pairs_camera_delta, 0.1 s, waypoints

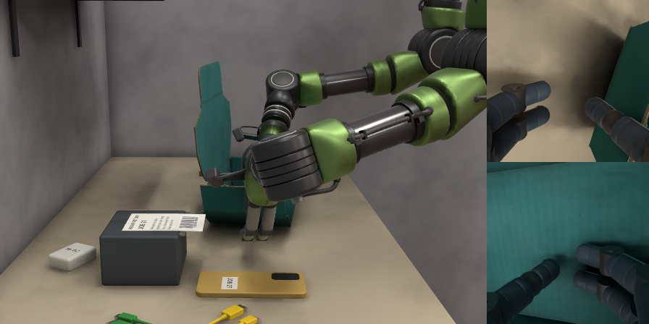R 41 67 1206, -17 99 -1, 10 3 99, 11, tips 0 -15 146, 12 15 146, -12 11 145. L 12 90 941, -15 63 76, -9 -78 62, 28, tips 0 23 146, 12 -22 146, -12 -22 147. Base. Camera 363, 0 -97 -23

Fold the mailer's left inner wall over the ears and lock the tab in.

R: position x=+1 y=+6 z=+0 rotation rx=+0.2 ry=+0.1 rz=+0.7 grip=+9 thumb thumb_x=+0 thumb_y=+0 thumb_z=+0 index index_x=+0 index_y=+2 index_z=+1 middle middle_x=+0 middle_y=+16 middle_z=+7 | L: position x=+2 y=-21 z=+25 rotation rx=+1.4 ry=+1.9 rz=+3.4 grip=+5 thumb thumb_x=+0 thumb_y=+3 thumb_z=+0 index index_x=+0 index_y=-2 index_z=+0 middle middle_x=+0 middle_y=-3 middle_z=+0 | base forward=+1 left=+0 turn_left=+0.0
